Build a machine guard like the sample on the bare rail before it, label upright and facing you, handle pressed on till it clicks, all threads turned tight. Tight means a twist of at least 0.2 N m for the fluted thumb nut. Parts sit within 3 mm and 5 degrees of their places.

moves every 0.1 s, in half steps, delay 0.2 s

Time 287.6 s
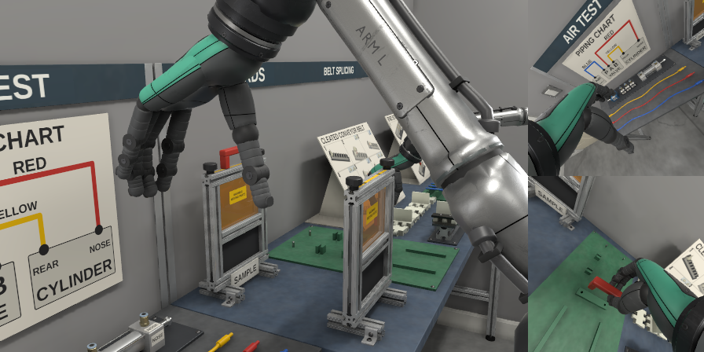C513 R566581540500600500414500551013t515532624i523560626m506560625r491540560l479540554e672527525 L483526356501600500586499448096t515512623i521394624m504394625r487393622l472396602e545538304

R500380500
R498382493r499501499l500501498
R494382485
R489394463
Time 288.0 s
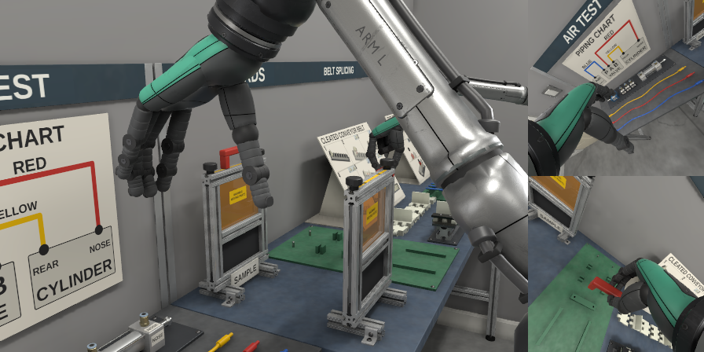C513 R566557540500600499414500551013t515532624i523560626m506560625r491541557l479541552e672524525 L483526356501600500586499448096t515512623i521394624m504394625r487393622l472396602e545538304

R480410435r500502499e465456505
R473434412e461454504
R467456397e456454503
R465476390e452458502
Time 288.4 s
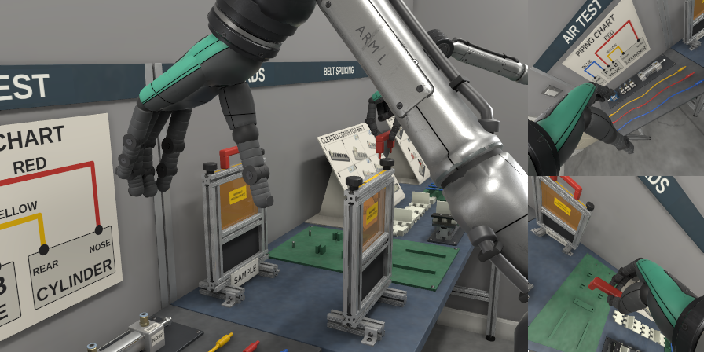C513 R563537531500600499414500551013t515532624i523560626m506560625r490543556l478542551e666518526 L483526357501600500586499448096t515512623i521394624m504394625r487393622l472396602e545538304

R464482389e442456499
R465484390e441454497
R464482389e435450492
R465480387e430446485
